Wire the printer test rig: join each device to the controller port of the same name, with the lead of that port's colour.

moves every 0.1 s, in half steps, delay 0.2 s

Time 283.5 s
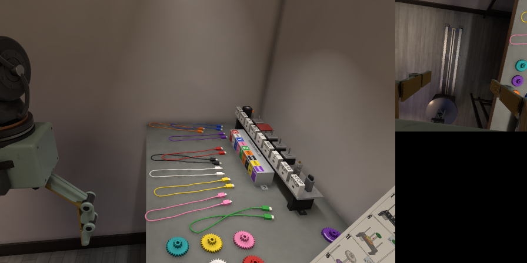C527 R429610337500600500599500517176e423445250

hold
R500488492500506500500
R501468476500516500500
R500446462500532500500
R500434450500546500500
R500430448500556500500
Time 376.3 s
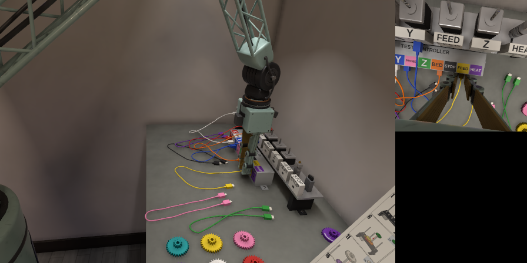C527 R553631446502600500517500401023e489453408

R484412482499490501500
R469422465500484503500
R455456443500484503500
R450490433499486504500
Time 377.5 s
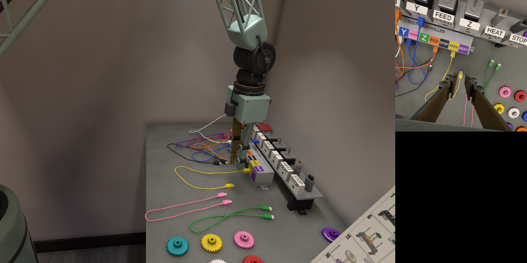C527 R540616430500600500530500405026e478437396

R487516496
R476536491
R471558489
R477568492
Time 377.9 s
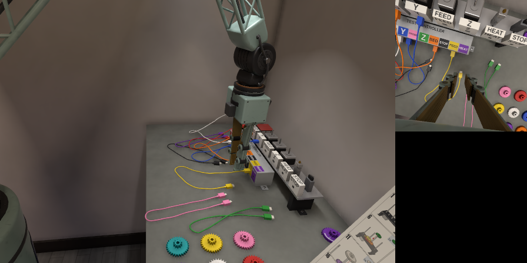C527 R539618430500600500530500405026e479438397

R484568496
R493560499
R499542499
R500528500
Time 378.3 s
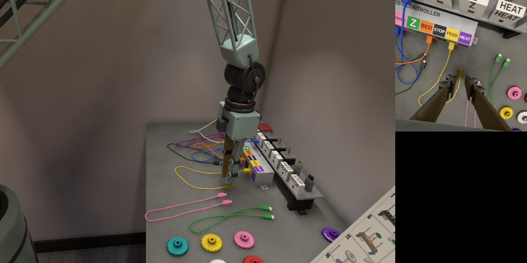C527 R535631428500600499530499405026e485445401

R500512500
hold
R500502500
R499500499500498500474
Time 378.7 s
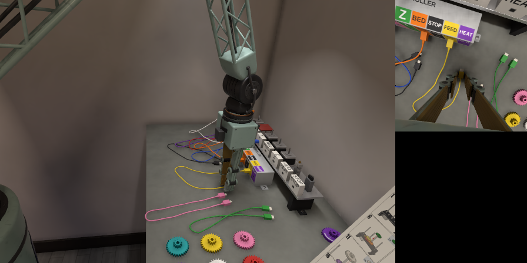C527 R535636428500600499530500405026e487447402

hold
R500500500
hold
hold
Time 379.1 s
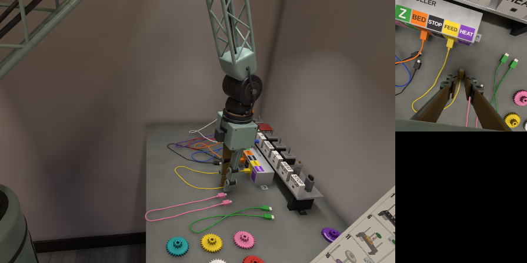C527 R535636428500600499531500405015e487447402

hold
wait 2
R500472500500502500500
R501442501
R503412503500504500500
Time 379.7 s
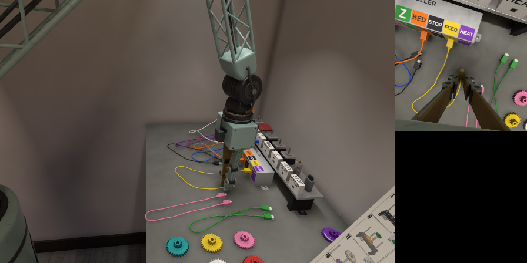C527 R535636428500600499530499405015e486446402

R510404510500506500500
R525410529500510500500
R545426551500512500500
R565460573500510500500
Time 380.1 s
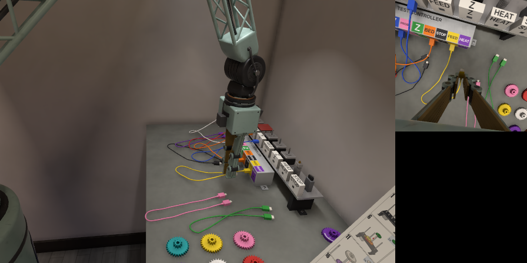C527 R536619430501600500527500404015e476436397

R576486583500510500500
R577506584501510499500
R573516580503508497500
R562524565
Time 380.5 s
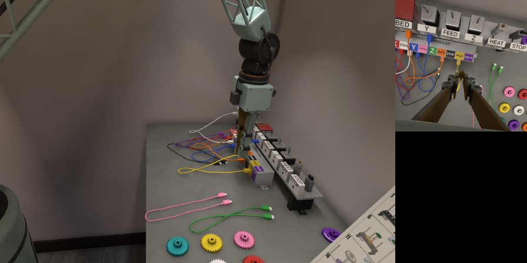C527 R549611444500600499519499402015e481442404

R551530548
R539522526
R529508511
R517500502
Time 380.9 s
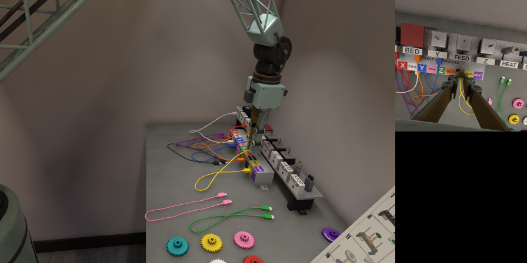C527 R561615456500600499517499401015e487452410

hold
hold
hold
R503502503
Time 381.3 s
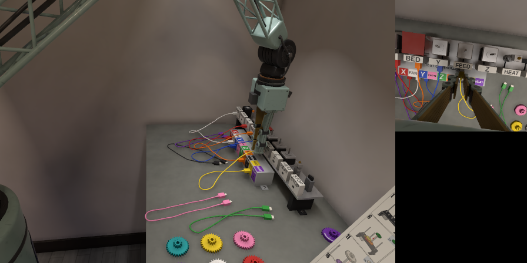C527 R564616457501600500517500401015e488452410

R506502503
R509500503
R510500501
R513500501
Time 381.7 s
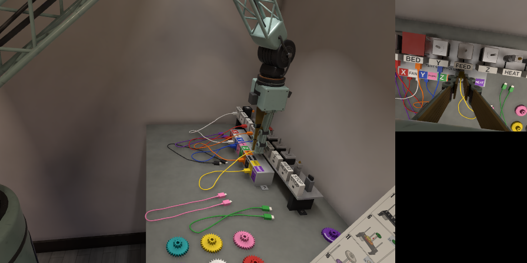C527 R564616457501600500517500401015e489453410

R514500502
R518500504
R521502504
R521502504
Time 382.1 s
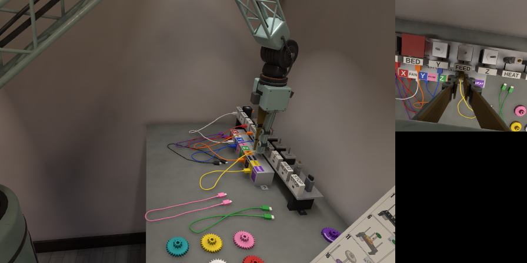C527 R566616457500600499517500401015e490455410

R516502504501500496500
hold
hold
R504502501
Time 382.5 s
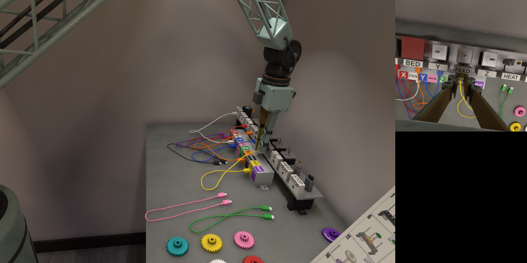C527 R567616458500600500517500401015e491455410

R497502500
hold
R497500500
hold
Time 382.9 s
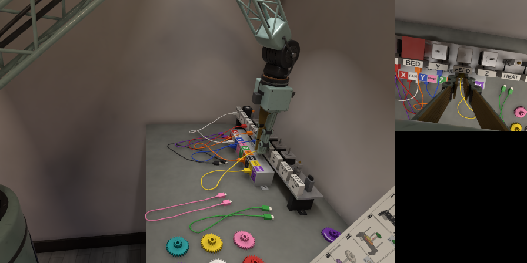C527 R567616458502600501517500401015e489454410

hold
R499500499500500500510
R500500500500500500508
hold
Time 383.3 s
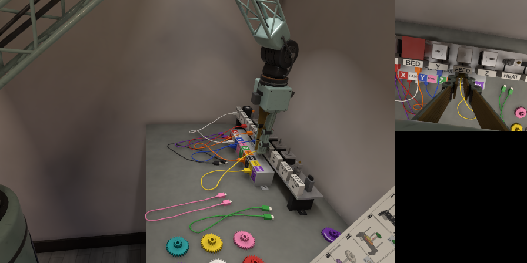C527 R567616458502600500517500401015e489454410

hold
hold
hold
hold
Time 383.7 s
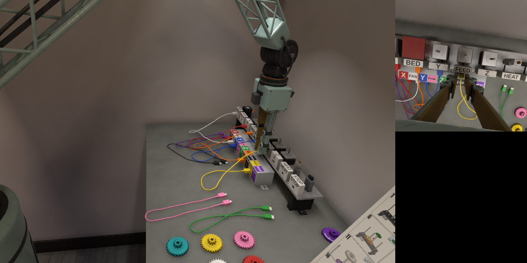C527 R567616458502600500517500401023e489454410

hold
R495482509
R486466523500500500503
R477466553
R474486580
R470502598499500501500
